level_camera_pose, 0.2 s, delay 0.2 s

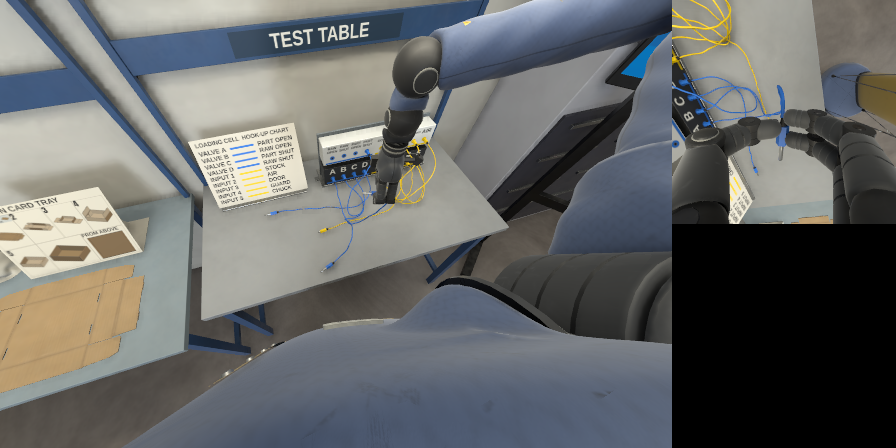R 136 546 459, -3 100 4, -1 4 -100, 3, tips 0 -15 160, 15 9 161, -15 12 161. Base. Head -17 57. Camera 845, 0 84 54, 100 0 0
R534636365497600504499504400003t500500500i500500500m500500500 B500500500 E500500

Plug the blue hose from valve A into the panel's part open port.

R542644389503600509451509413000t500523483i500481487m500479487 E501500
